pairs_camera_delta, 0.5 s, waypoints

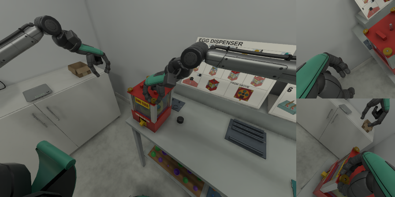R 23 6 428, 1 74 68, -84 -36 41, 17, tips 17 32 124, 24 62 125, 6 67 125, -10 40 59, -21 40 54. L -218 -125 503, 6 76 65, -63 53 -56, 31, tips 15 -24 125, 24 -70 125, 6 -70 125, -10 -41 66, -22 -39 59. Base. Head 25 34. Camera 1309, -5 -76 -65

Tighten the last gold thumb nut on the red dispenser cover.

R: position x=-1 y=-2 z=+3 rotation rx=+0.7 ry=+39.3 rz=+36.2 grip=-15 thumb thumb_x=-1 thumb_y=+12 thumb_z=-4 index index_x=-1 index_y=-3 index_z=-1 middle middle_x=+0 middle_y=-8 middle_z=-3 ring ring_x=-1 ring_y=+2 ring_z=-4 little little_x=+0 little_y=+1 little_z=-2 | L: position x=+0 y=+0 z=+1 grip=-1 thumb thumb_x=+0 thumb_y=+0 thumb_z=+0 index index_x=+0 index_y=+0 index_z=+0 ring ring_x=+0 ring_y=+0 ring_z=+0 little little_x=+1 little_y=+0 little_z=+0 | base forward=+0 left=+0 turn_left=+0.0 | head pan=-0.1 tilt=+0.0
